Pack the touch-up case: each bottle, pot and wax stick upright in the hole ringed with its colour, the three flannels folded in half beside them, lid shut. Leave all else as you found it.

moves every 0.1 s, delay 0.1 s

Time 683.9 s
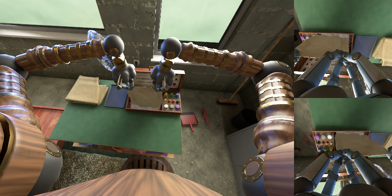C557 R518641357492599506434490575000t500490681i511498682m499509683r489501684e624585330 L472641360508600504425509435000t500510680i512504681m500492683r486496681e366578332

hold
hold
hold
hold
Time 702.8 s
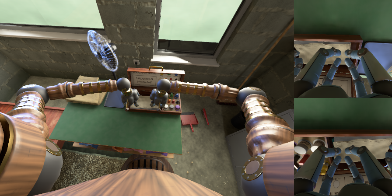C557 R519700366493598517434482573023t500479679i521500679m500521678r479500679e621614320 L472700367509598516425517437023t500521679i522500679m500478679r479500679e369611322

R499489495499500500500 L499490495499500500500
R499488496499500500500 L499488495
R499488496499500500500 L499488496498500500500
R499487497498500500500 L499487497
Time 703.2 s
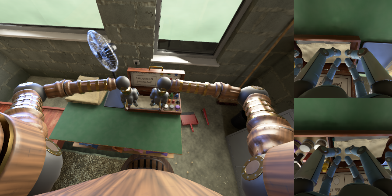C557 R519695364492598516434483574023t500479679i521500679m500521678r479500679e622613320 L472695365509599514425516436023t500521679i522500679m500478679r479500679e368608323

R499487498 L499487499
R499487499e500492504 L499487499499500500500
R500487499499500500500e500490505 L500487499
R500486499 L500487499499500500500
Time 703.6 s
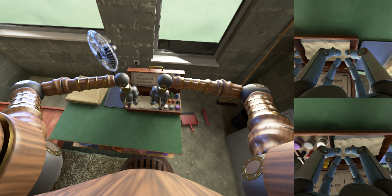C557 R519690363492599514434484574023t500479679i521500679m500521678r479500679e622610322 L471690364509599512425515436023t500521679i522500679m500478679r479500679e367606323

R499487499499500500500 L499487499
R499487499 L499487499499500500500
R499488499499500500500 L500488500
R499488500 L500488500499500500500
